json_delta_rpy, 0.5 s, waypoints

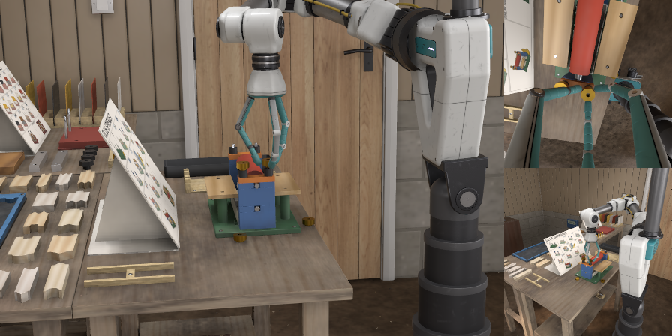R 363 -177 163, 0 0 -100, -94 35 0, 30, tips 0 -21 199, 18 11 199, -20 11 199. Base. Camera 634 1594 588, -13 -96 -24, -99 14 -2

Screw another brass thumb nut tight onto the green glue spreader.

{"arm": {"position": {"x": 0.1, "y": -0.3, "z": -0.1}, "rotation": {"roll": 0.1, "pitch": -0.2, "yaw": 80.0}, "grip": 0.19, "thumb": {"thumb_x": 0.0, "thumb_y": -1.5, "thumb_z": 0.5}, "index": {"index_x": 1.7, "index_y": 1.0, "index_z": 1.0}, "middle": {"middle_x": -0.1, "middle_y": 0.0, "middle_z": -0.1}}, "base": {"forward": 0.0, "left": 0.1, "turn_left": 0.0}}
